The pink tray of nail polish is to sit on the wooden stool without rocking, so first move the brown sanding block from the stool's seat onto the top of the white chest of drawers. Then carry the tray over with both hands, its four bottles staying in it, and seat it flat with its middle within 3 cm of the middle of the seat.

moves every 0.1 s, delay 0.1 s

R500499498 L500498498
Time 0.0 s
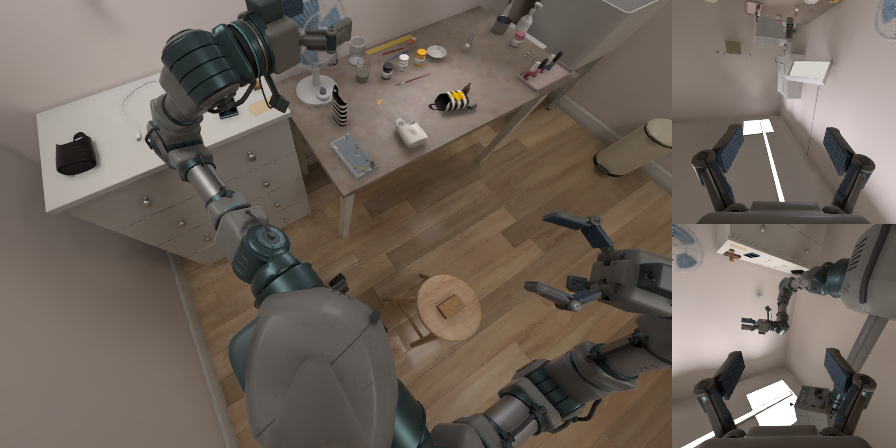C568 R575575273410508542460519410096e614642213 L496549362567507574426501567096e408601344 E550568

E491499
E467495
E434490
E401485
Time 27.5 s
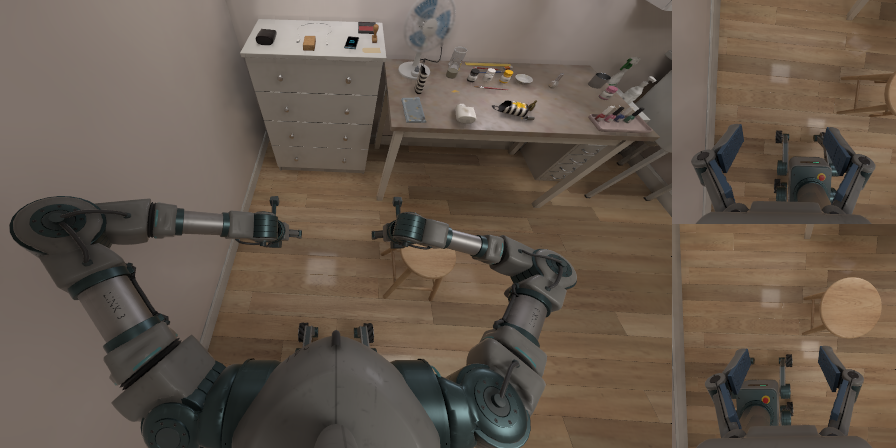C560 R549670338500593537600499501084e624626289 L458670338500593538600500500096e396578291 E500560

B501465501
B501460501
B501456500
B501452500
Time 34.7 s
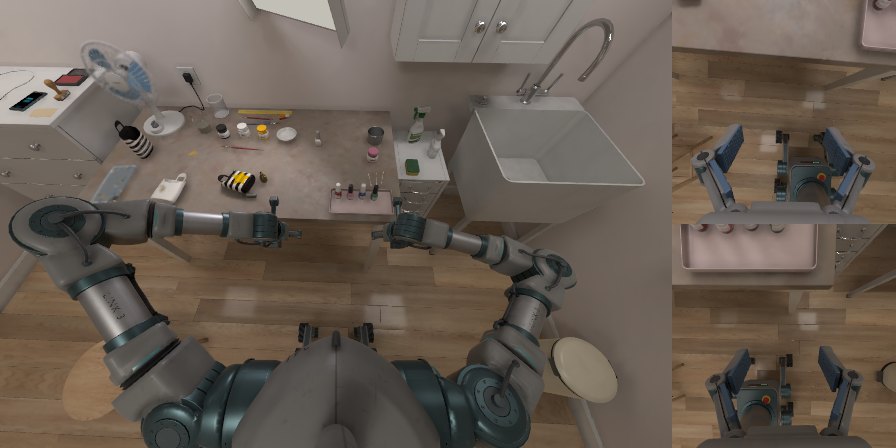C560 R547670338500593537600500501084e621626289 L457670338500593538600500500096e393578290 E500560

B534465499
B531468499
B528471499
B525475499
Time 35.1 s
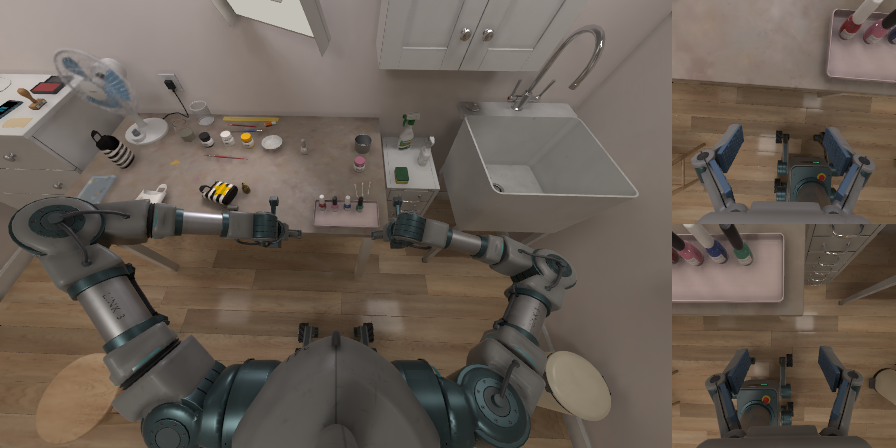C560 R547670338499593537600500501084e621626289 L456670338499593538600500500096e393578291 E500560

B521478499
B517482500
B514486500
B510490500
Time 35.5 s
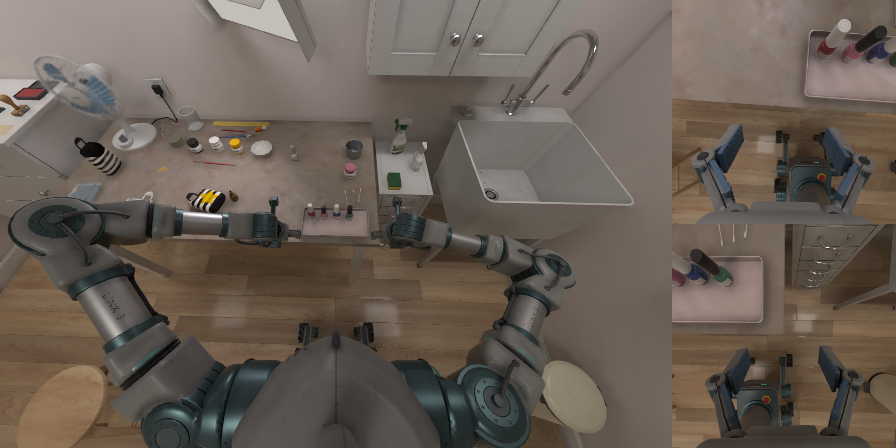C560 R547670338499593537600500501084e621626289 L456670338499593538600500500096e392578290 E500560

B506494499
hold
hold
hold
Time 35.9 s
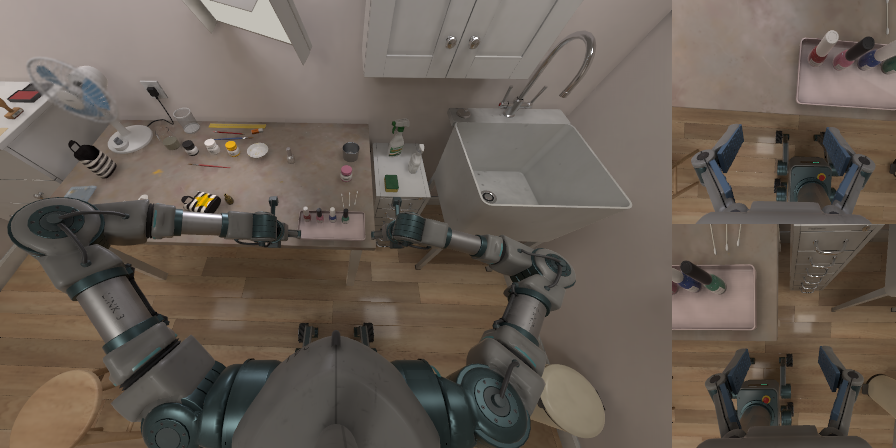C560 R546670338500593537600500501084e620626289 L456670338500593538600500500096e392578290 E500560

hold
hold
hold
hold
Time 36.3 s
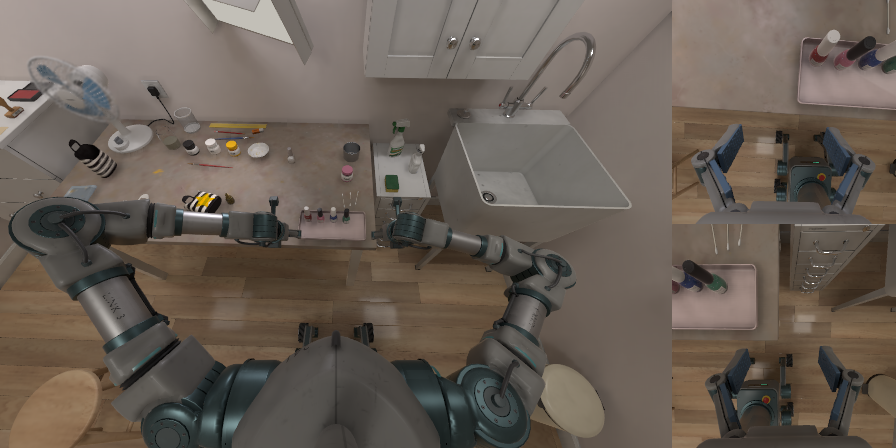C560 R547670338500593537600500501084e622626289 L457670338500593538600500500096e394578291 E500560

hold
hold
L498498499
L494496501501498500500
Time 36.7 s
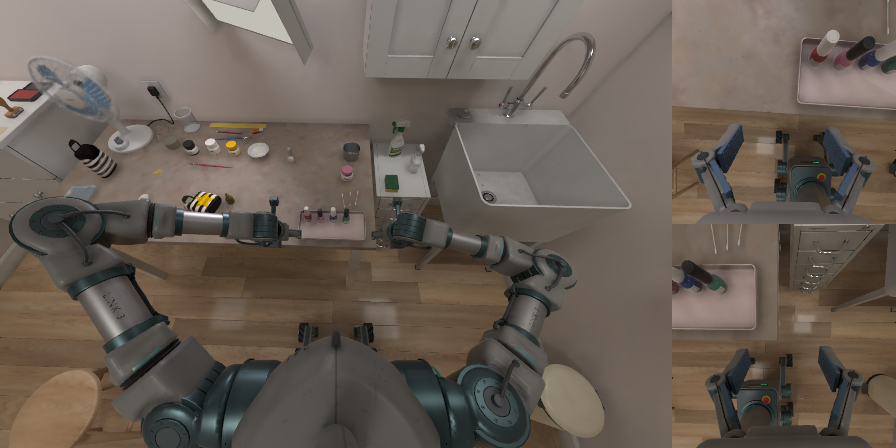C560 R547670338500593537600500501084e622626289 L457670338500593538600500500096e394578291 E500560

L488494502501496501500
L480491503501494502500e495494492
L473489504502492502500e492492488
L467487505503490502500e488492484
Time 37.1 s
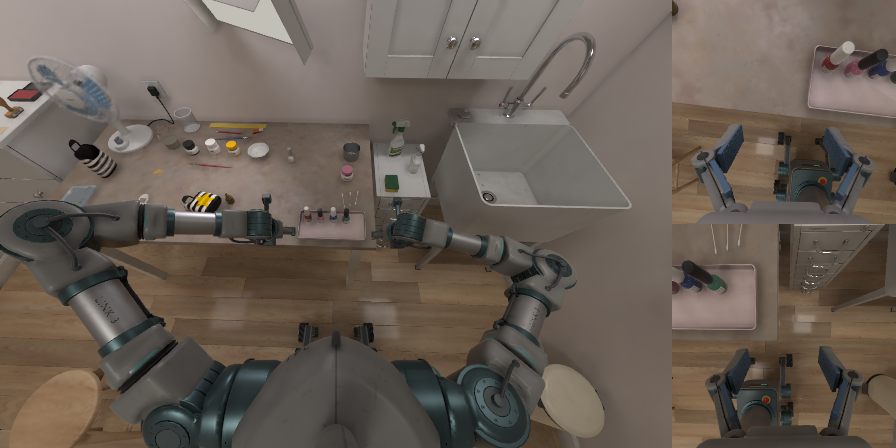C560 R547670338500593537600500501084e622626289 L450667340496592539600502507096e391577288 E500560

L461484504503489502500e487492480
L456482502503487502500e485492476
L452481500503485501500e484493473
L450481497503484501500e481495470
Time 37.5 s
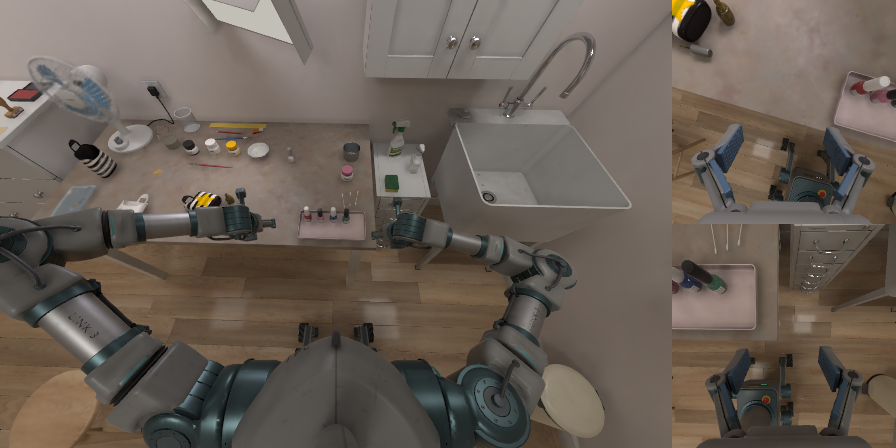C560 R547670338500593537600500501084e622626289 L433661341487590541597503525096e385573278 E500560

L449481494503483500500e481497468
L448482491503483500500e481500466
L449483488502485500500e481503465
L452486485502487500500e482507465
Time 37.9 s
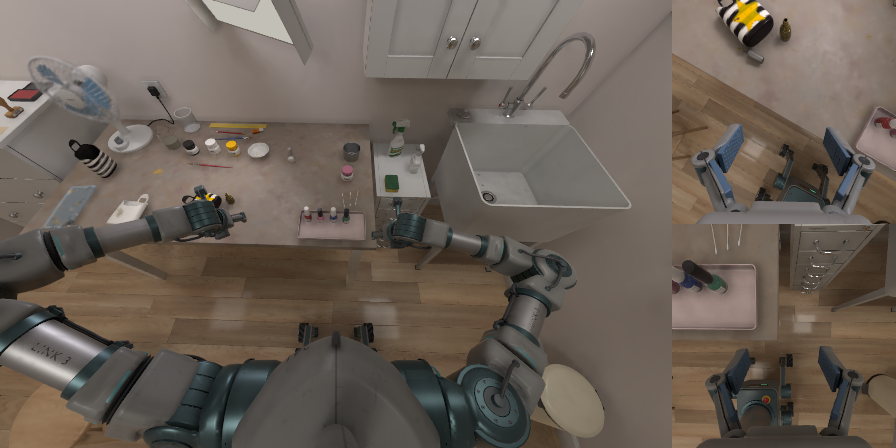C560 R547670338500593537600500501084e622626290 L411653339478589541588500547096e376572263 E500560

L456489483502488499500e483511465
L460493482501490499500e484515467
L465496482500493499500e485519470
L472500483499495498500e486523474
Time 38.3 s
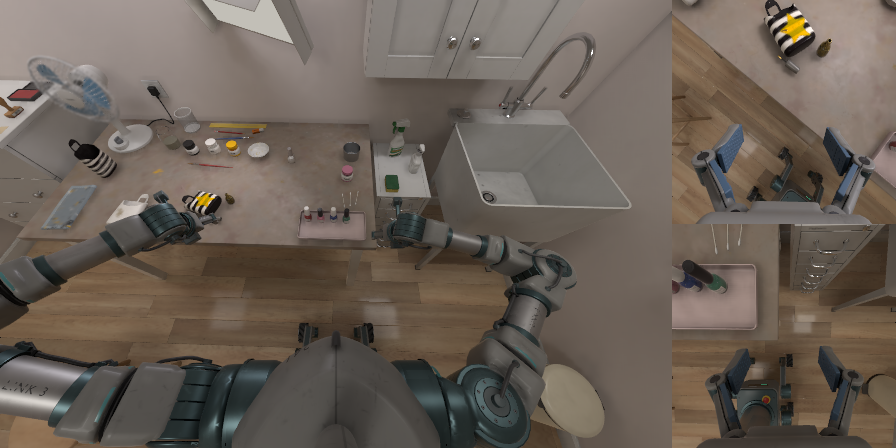C560 R548670339500593537600500501084e622626290 L393650332475588539580496560096e367578247 E500560

L479504484499497497500e488527478
L487508486499499497500e489531483
L495511490499502496500e491533489
L503512493498504496500e492536495
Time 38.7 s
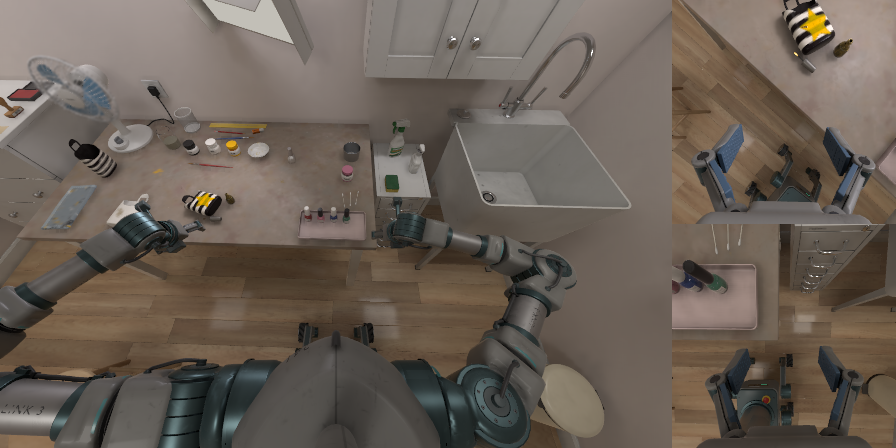C560 R548670339500593537600500501084e622626290 L386653326479590538578492562096e362590236 E500560

L510512496498506496500e493540500
L517512500498508496500e495542507
L523510504499510496500e496539513
L527509507499511497500e501537518
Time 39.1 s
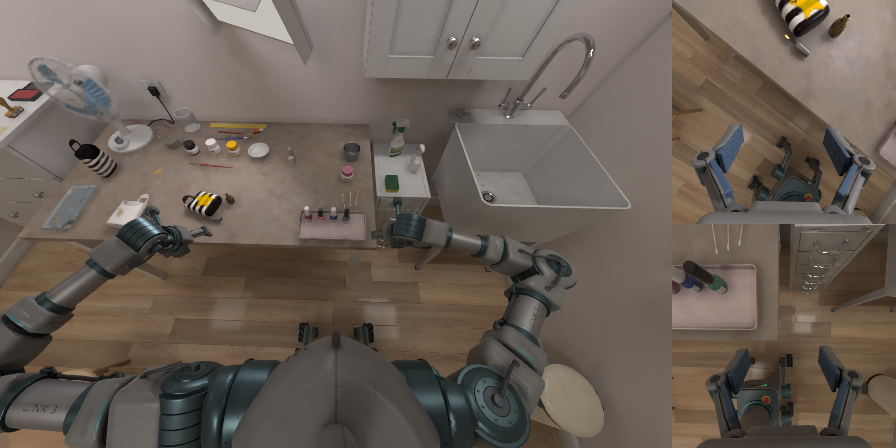C560 R548670339500593537600500501084e622626290 L390659326489592537583488554096e359605235 E500560

L529505510499512498500e501531523
L531503510500513499500e504525525
L532498512501514501500e505520527
L531497511501514502500e506517527
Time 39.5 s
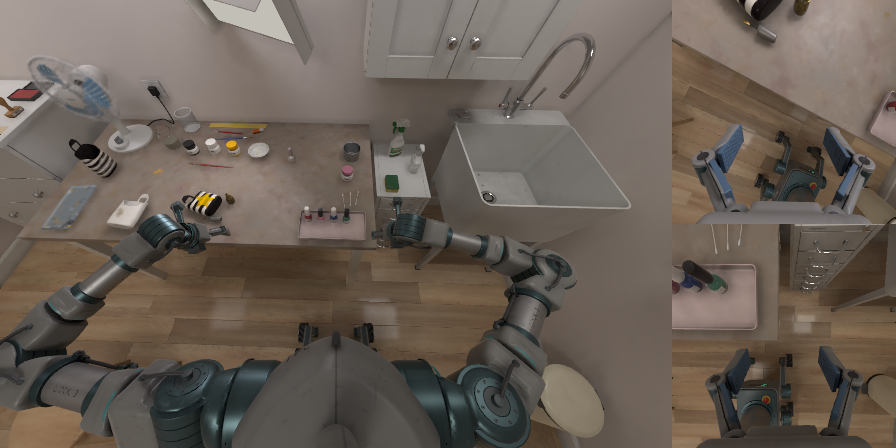C560 R548670339500593537600500501084e623626290 L403662330498593537592487538096e360617242 E500560

L530495512501514502500e507512527
L529494511502514503500e508507527
L526492510502513504500e508503526
L523492509502511504500e508502524
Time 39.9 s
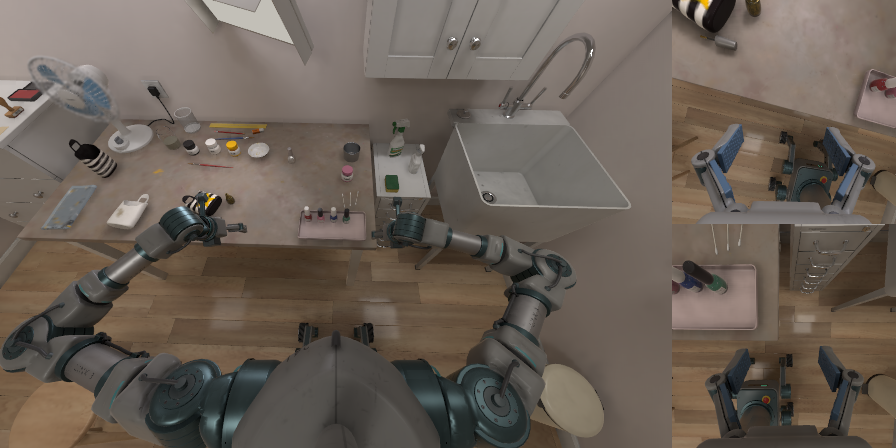C560 R548670339500593537600500501084e622626290 L415661336502592538598491518096e362622254 E500560

L520491508503510504500e508501521
L518492506503509504500e507499518
L515492505502508504500e506497516
L512493504502506503500e506498513
